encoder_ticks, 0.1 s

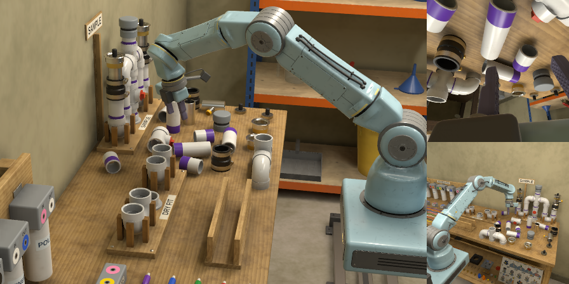R joints 8 52 -18 67 -22 86 -93, 633 -210 131, -23 -12 -97, 70 -71 -8, 57. Torso joints 444. Base. Camera 320 1596 903, 11 -90 -42, -99 -14 3
2139,2639,1841,2807,1801,3032,993,57,444,0,0,2048

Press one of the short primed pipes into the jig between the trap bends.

2141,2692,1803,2742,1764,3113,1031,57,444,0,0,2048
